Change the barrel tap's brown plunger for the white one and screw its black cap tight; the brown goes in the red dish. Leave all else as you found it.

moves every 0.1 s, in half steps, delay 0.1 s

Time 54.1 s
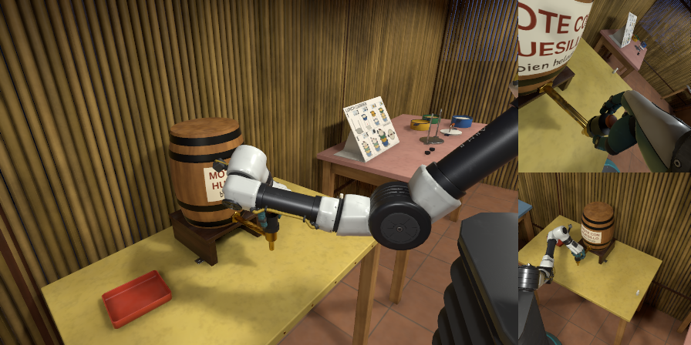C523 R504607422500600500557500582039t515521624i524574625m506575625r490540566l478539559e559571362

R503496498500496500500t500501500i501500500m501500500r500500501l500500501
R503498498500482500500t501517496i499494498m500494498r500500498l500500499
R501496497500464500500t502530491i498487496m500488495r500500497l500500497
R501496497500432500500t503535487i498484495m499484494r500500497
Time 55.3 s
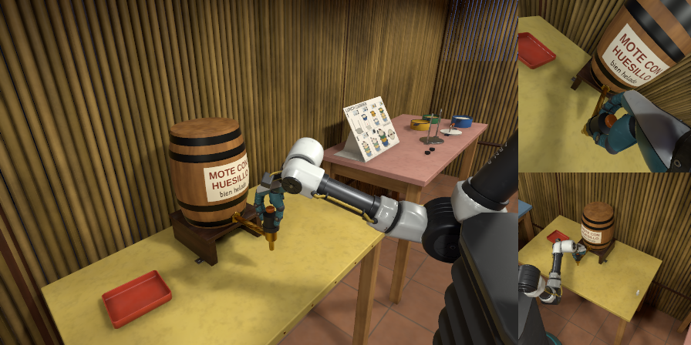C523 R505607421501600500426500567031t517524624i524570625m506570625r490540558l479540553e589583369

R500494500498386501500t499522494i499490498m500490497r500501499l500501499
R500494500498386501500t498521494l500501499
R500494500498386501500t498521494m500491497r499501499
R500494500498386501500r499501499
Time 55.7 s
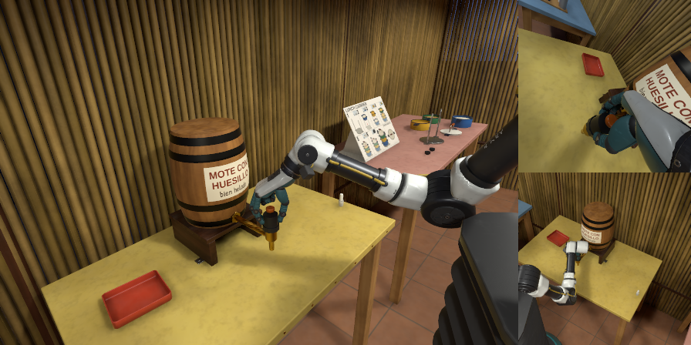C523 R505607421501600501400501494032t516524624i524570625m506570625r490542557l478541551e596576388

R500494500497386499500m500490496r500501499
R500492500497386499500t499523493i498489497m500489496
R499492498499392498500t499523493i498488497m500488496
R499492498500428500500t500525493i498487497
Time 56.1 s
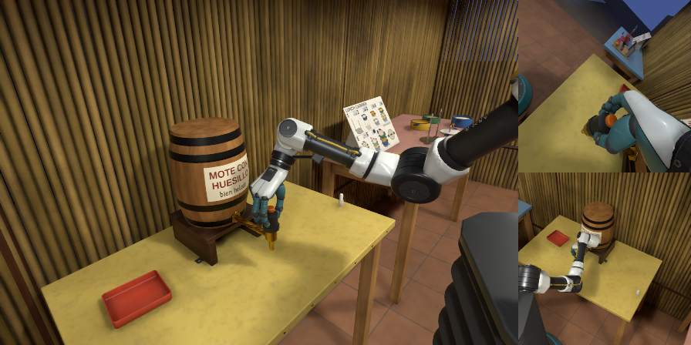C523 R505607422500600501434501425032t516524624i524570625m506571625r490543556l478542551e582566396

Rt500526492m500487496
R501492497
R501492497499500498500t499525493
Rt499523493i498488497m500488496
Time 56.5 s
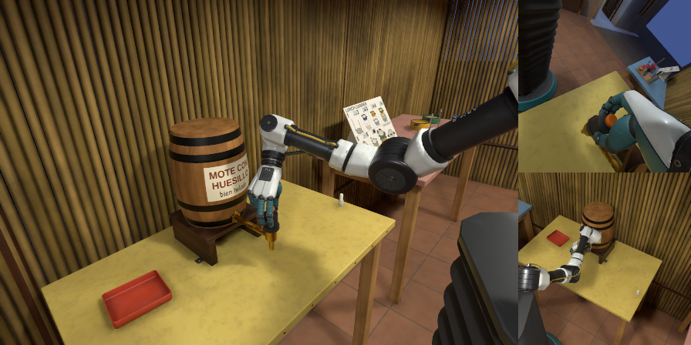C523 R505607422500600501461500408031t516524624i524570625m506571625r490543556l478542551e572561395

hold
Rt499521494i498489497m500489496
R501494497t499511498i499495499m500494499
R501496497t500501500i501500500m500499500
R501498497500526500500t500498500i500502500m500502500
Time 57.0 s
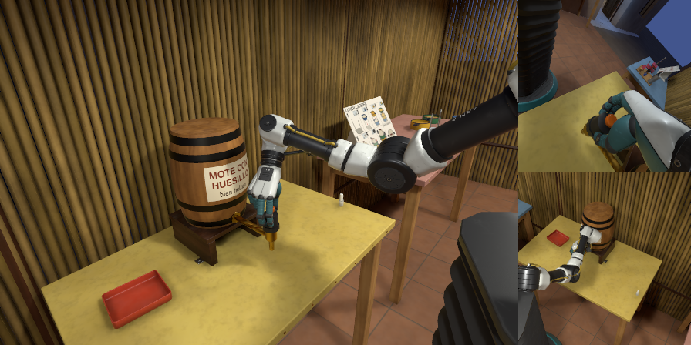C523 R505607422500600500461500408033t515523624i524571625m506571625r490543556l478542551e571561395

R501500497500568500500t500497500i500504500m500504500
R503498498500600500500t499492500i499508500m500509500r500499502l500499501
R504496495500610500500m500506500r500497503l501497503
R502496496501614502500t500495500i499503500r500498506l501498505
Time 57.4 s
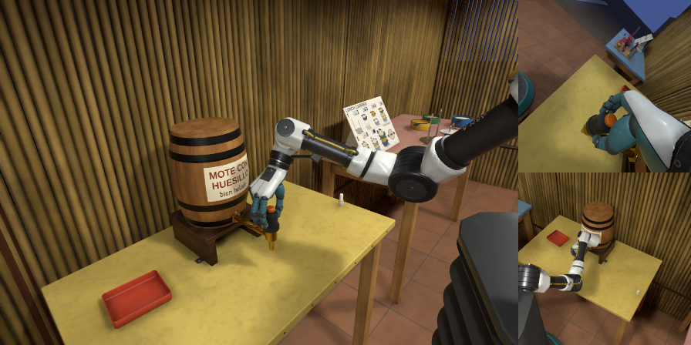C523 R504607422501600500422501437045t515517625i524577626m506578626r490542557l478541551e583567396

R500498496501614502500t500499500r500499504
R500498496499616503500t500501500r500500503l500500502
R500498496501616502500r500500502l500500502
R501498497500616500500r500500502
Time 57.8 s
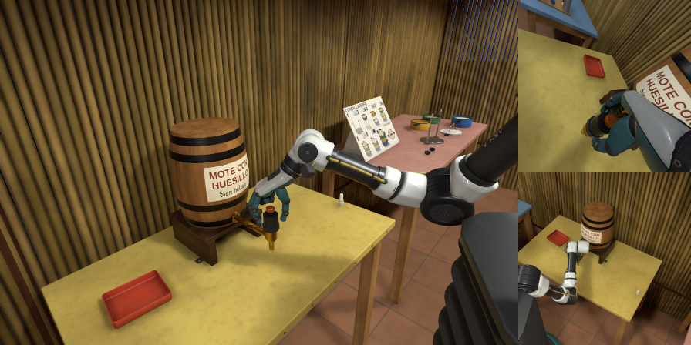C523 R505607422500600500401500511049t515515625i523578625m506579625r490540562l479539556e596577387

R501498497502614499500r500500502l500500502
R499498498502616499500r500500502l500500502
R500500496502618499500r500500502
R500500496501620497500r500500502
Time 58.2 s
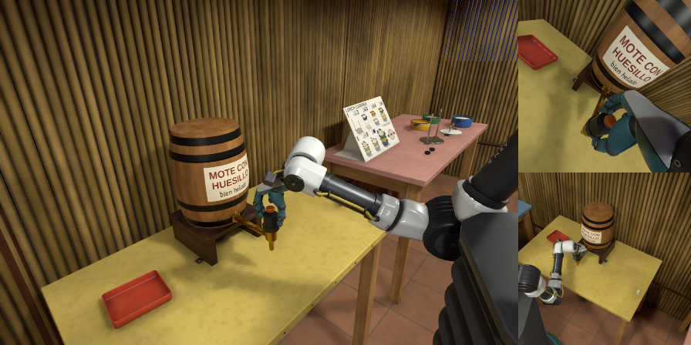C523 R505607422499600499439500579048t515515625i523578625m506579625r490540565l478539558e588583368

R500500496501620497500l501500501
R499498498501620497500
R501496497501620497500
R501496497501614497500
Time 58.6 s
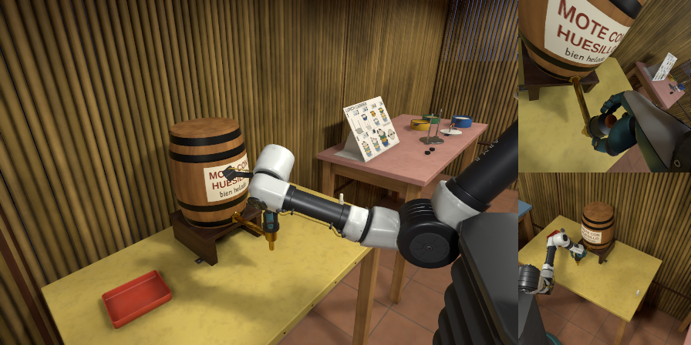C523 R504607422499600499517501599048t515515625i523578625m506579625r490540566l479539560e571579359

R502494496502576496500
hold
hold
R502496496500500500500
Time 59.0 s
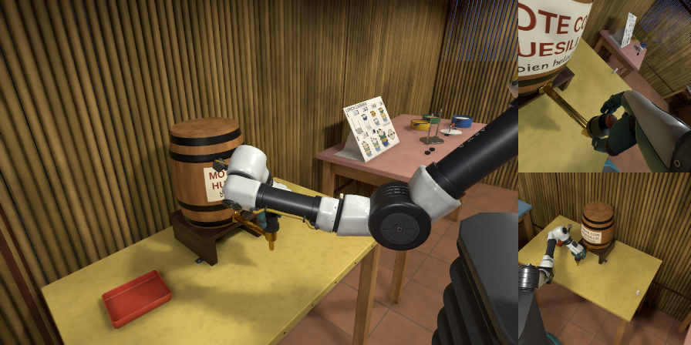C523 R504607422500600500557500582048t515515625i523578625m506579625r490540566l479539560e560571362

hold
hold
Rt500511500i500489500m500489500
Rt500510499i500496500m500496499r500500499l500500499
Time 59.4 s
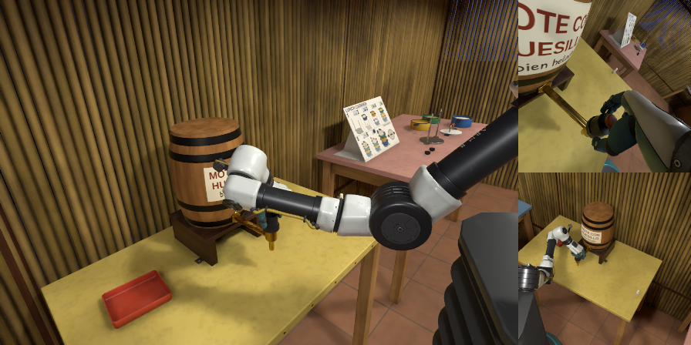C523 R504607422500600500557500582048t515516625i523578626m506578625r490540566l479539560e559571362

R501496497500498500500t500504500i500497500m500496500r499500500l499500500
Rt500505499i500497499m500497499
R503496498500498500500t502519495i499489497m500490497r500501498l500500499
R503496498500496500500t503532489i499483495m500484494r500500497l501501497
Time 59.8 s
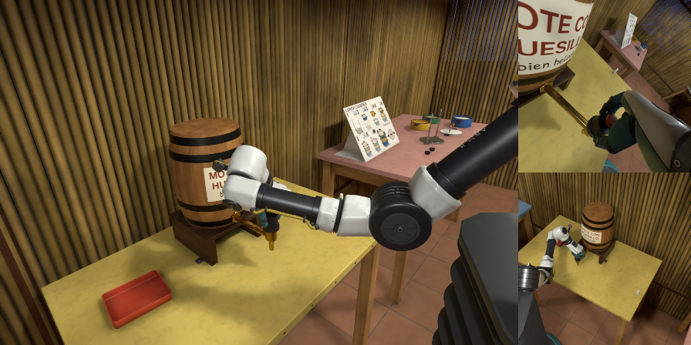C523 R504607421500600500556500583035t515522625i523571625m506572625r490540566l478539559e559571361

R502496499500482500500t504536486i498482495m499484494
R502494499500464500500m499484494r500500497l501501497
R502494499500432500500r500500497
R502494499501406502500t503534487i498482495l500500498
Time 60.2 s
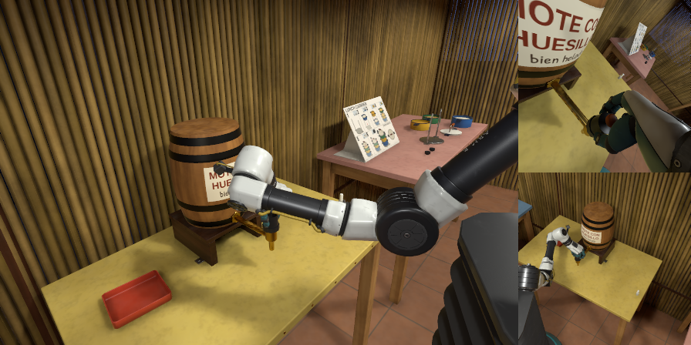C523 R504607421500600499541500591031t516524624i523571625m505570624r490540562l479540556e562573360

R502494499501390502500t502531489i499483496m500486496r500500497l500500498
R502494499501386502500t501529490i499484496m500487496l500500498
R500494500500386500500t501526492i499486497m500489497r500501497l500501498
R500494500501386502500t500523493i498488497m500490497l500501498
